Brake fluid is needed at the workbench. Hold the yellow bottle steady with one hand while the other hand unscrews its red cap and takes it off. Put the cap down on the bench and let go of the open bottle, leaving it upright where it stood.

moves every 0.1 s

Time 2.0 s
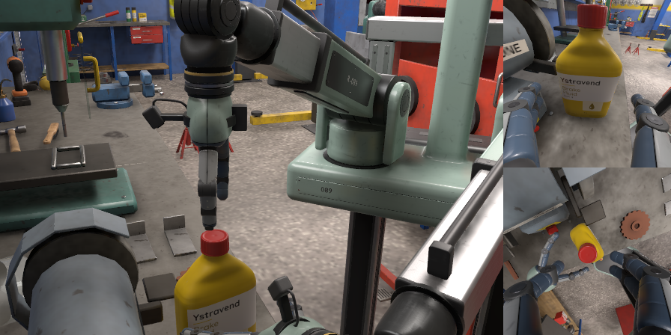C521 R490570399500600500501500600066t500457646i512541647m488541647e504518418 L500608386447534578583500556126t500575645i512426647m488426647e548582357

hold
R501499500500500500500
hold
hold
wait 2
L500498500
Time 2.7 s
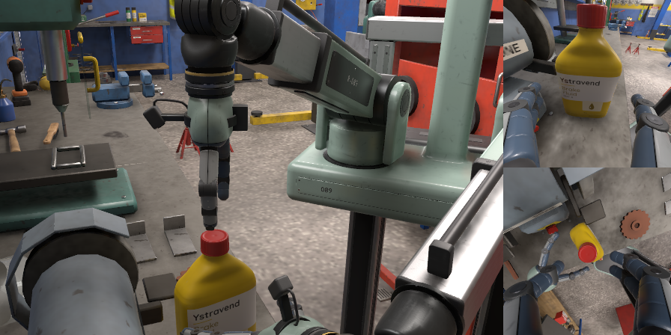C521 R490570399500600500501500600066t500457646i512541647m488541647e504518418 L500608386447534577582500557126t500575645i512426647m488426647e548582357

hold
L501498500
hold
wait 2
R500501501 L497502505
R500505501 L493504510500501500500
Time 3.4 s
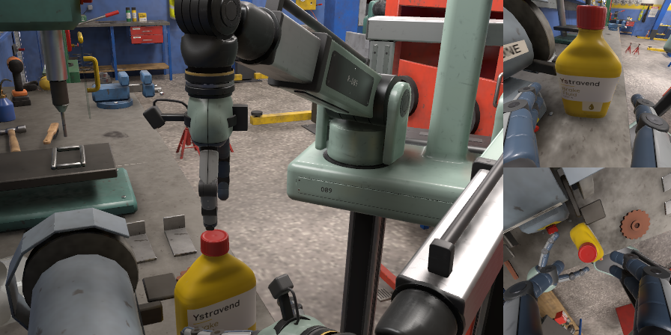C521 R490570399500600500501500600066t500457646i512541647m488541647e504518418 L500607386447534577582500557126t500575645i512426647m488426647e548582357

R501510500 L487508518500503500500
R501513500t500505500i500495500m500495500 L484510523500503500500
R501516500 L484510523500503500500
R501518500t500505500 L487508520t500495500i500505500m500505500
R501518500t500505500i500496500m500496500 L491505514
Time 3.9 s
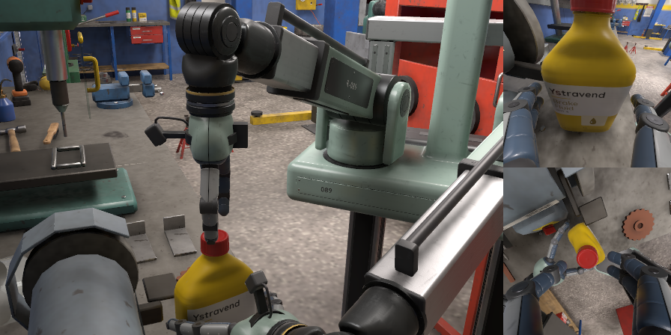C521 R490577400500600500501500600058t500462646i512537647m488537647e504523419 L493612395450534579585500553126t500574646i512427647m488427647e541586364

R501516500t500505500i500495500m500495500 L494504509t500495500i500505500m500505500
R501513500t500505500i500495500m500495500 L497502505t500496500i500504500m500504500
R501509500t500505500i500495500m500495500 Lt500496500i500505500m500505500
R500505500t500505500i500495500m500495500 Li500504500m500504500
Rt500505500i500495500m500495500 Lt500497500i500504500m500504500
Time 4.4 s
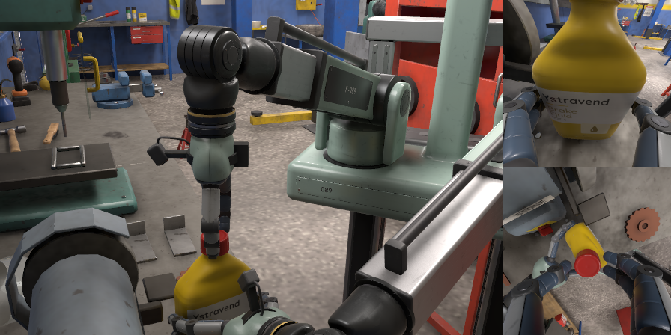C521 R490582400500600500501500600045t500469646i512531647m488531647e505528419 L492613398450534579585500553114t500567646i512435647m488436647e540587366

Rt500506500i500495500m500495500 Lt500502500i500499500m500504500
Rt500506500i500495500m500495500 Lt500496502i500503501m500503501
Rt500506500i500495500m500495500 Lt500485503i500511502m500510502
Rt500500499i500495500m500495500 Lt500475503i500520503m500518503
R501499500t500502500i500499500m500499500 Lt500474502i500521502m500521502
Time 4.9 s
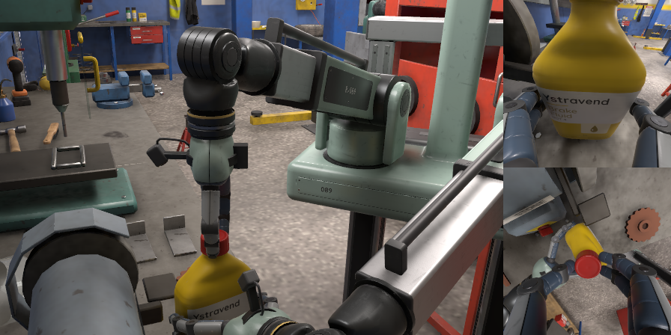C521 R490583400500600500501500600034t500474646i512524647m488525647e505528419 L492613397450534580585500553111t500565647i512437647m488437647e540587366

Rt500511496i500494498m500493498 Lt500473502i500522502m500522502
Rt500521493i500488496m500487496 Lm500522502
Rt500526490i500482494m500482494
Rm500482494
R501498500500499500500t500524490i500482494m500481494
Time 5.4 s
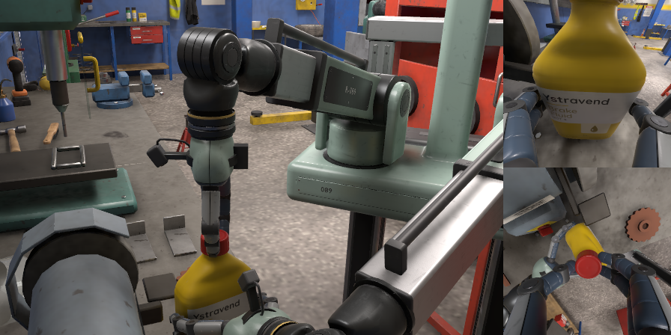C521 R490583399500600500501500600030t500476645i512523646m488524647e505528419 L492613397450534580585500553110t500565647i512437647m488438647e540587366

R501498500500492500500
R501498500500484500500
R501498501500473500500
R501498501500464500500
R501498500500454500500 L501499500500501500500
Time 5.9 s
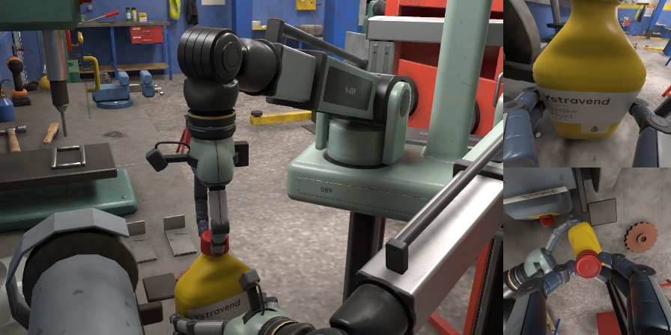C521 R491583400500600500472500596030t500477645i512523646m488523647e505528419 L492613397449534579584500554110t500565647i512437647m488438647e540586366

R501498500500447500500
R501498500500442500500
R501498501500440500500
R501498501500440500500
R501498501500439500500
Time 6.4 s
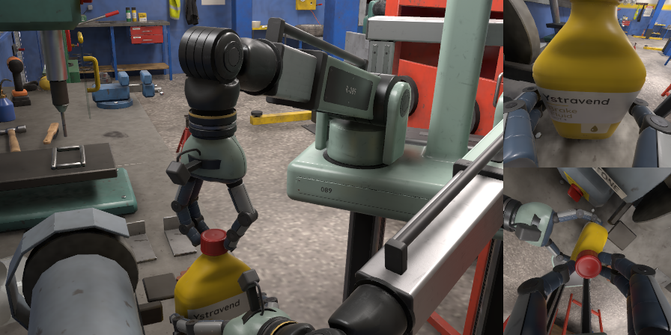C521 R491582400500600500408500540030t500476645i512523646m488524647e505528419 L492613397450534579585500553110t500565647i512437647m488438647e540586366

R501498501500439500500
R500498501500439499500
R500498501500440499500
R500498501500440500500
R500498501500440500500
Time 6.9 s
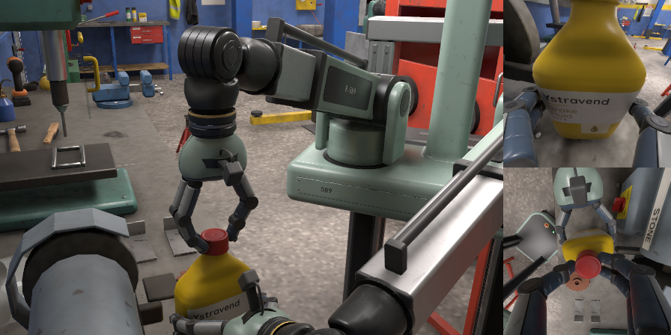C521 R491582400500600500414500448030t500476645i512523646m488524647e505528420 L492613397450534580585500553110t500565647i512437647m488438647e540586366

R500498500500439500500
R500498500500439500500
R500498500500439500500
R500498501500440500500
R500498500500440500500
